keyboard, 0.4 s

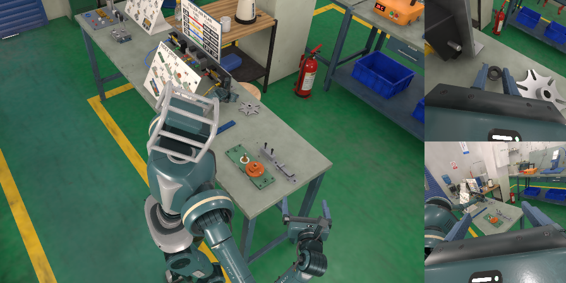R 301 973 629, 9 13 99, 100 1 -9, 110. L 153 1437 1680, 46 57 68, 83 0 -56, 31. Base. Camera 1467, 1 74 67, 100 -1 0

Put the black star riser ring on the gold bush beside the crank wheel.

L> d6 r23 s80 e11 x31
